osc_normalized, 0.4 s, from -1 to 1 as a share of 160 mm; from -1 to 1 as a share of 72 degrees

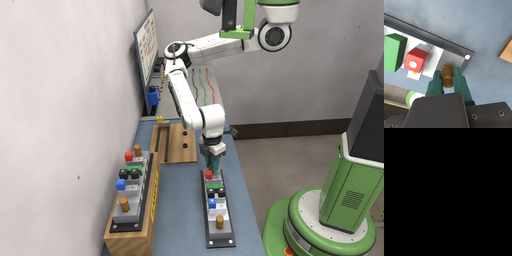R 451 322 935, 0 0 -100, 87 -50 0, 22. Base. Camera 212 954 1576, 37 -74 -56, -91 -42 -5

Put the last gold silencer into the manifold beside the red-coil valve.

[-0.004, 0.010, -0.001, 0.000, -0.001, -0.694, 1.00, 0.000, 0.000, 0.000]
